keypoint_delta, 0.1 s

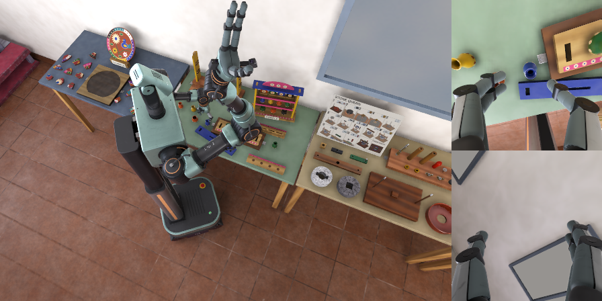R 25 465 496, 30 -93 -23, -13 -28 95, 126, tips 0 -75 146, 12 74 147, -12 74 147. L -179 1696 1093, 0 100 0, 72 0 -69, 68, tips 0 43 146, 12 -42 147, -12 -42 147. Base. Camera 2553, -2 90 44, 100 3 0

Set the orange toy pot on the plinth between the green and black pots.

R500500500 L454514516501500495498500505t500500500i500500500m500499500 B500500500
